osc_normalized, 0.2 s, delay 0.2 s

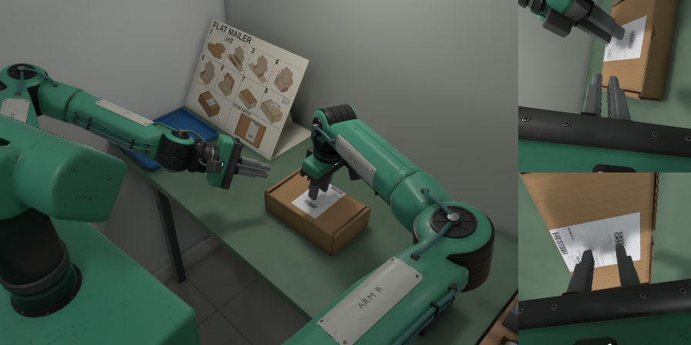R 658 11 98, 3 15 -99, -99 10 -1, 29. L 586 120 149, 70 -58 -41, -48 4 -88, 8. Base. Camera -17 -411 826, 57 51 -65, 65 -76 -3

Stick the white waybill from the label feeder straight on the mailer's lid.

[-0.008, 0.004, -0.065, 0.000, 0.000, 0.000, 0.48, -0.003, 0.003, -0.004, 0.000, 0.000, 0.000, 0.83, 0.000, 0.000, 0.000]
